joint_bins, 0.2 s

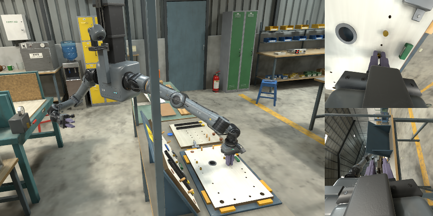R joints 7 44 -18 112 -56 34 110, 380 -83 186, 0 100 0, 20 0 -98, 24. L joints -19 83 -48 18 -43 56 -82, 7 901 39, 1 1 -100, -78 62 0, 10. Torso joints 428. Base. Camera 1062 1237 821, -73 -57 -37, -60 80 -4

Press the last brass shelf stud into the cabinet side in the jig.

128 127 127 128 128 127 128 64 126 130 124 128 135 132 135 55 128 128 128 128
